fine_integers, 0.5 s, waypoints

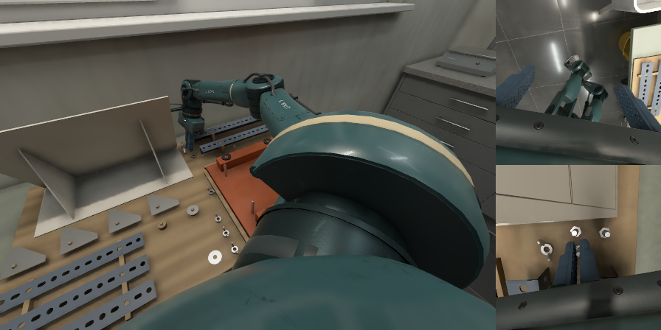R 558 -469 33, 10 27 -96, 94 -35 0, 6. L 278 366 289, 1 0 -100, 62 -78 1, 110. Base. Head -60 43. Camera 71 -72 481, 37 -63 -68, -87 -50 0
55844,-46853,3283,-24255,-16816,-3546,597,27832,36593,28921,29627,10332,110,11000,0,0,0,-10466,7503

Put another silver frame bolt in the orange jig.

54823,-47685,9256,-24605,-16378,-3609,7,27815,36582,28921,29626,10332,109,11000,-1,1,0,-10444,7504
